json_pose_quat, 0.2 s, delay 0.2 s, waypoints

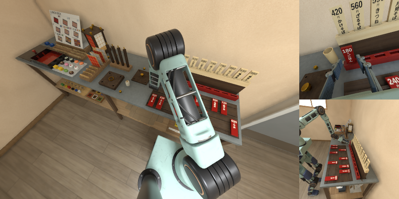R 630 294 100, 89 3 -45, 3 -100 -1, 55. Base. Camera -17 162 719, 49 20 -85, 38 -92 0
{"arm": {"position": [0.630, 0.294, 0.100], "rotation": [0.011, -0.852, -0.011, -0.523], "gripper": 0.055}, "base": [0.000, 0.000, 0.000]}

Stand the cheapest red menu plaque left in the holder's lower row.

{"arm": {"position": [0.601, 0.281, 0.110], "rotation": [0.043, -0.904, -0.095, -0.414]}}
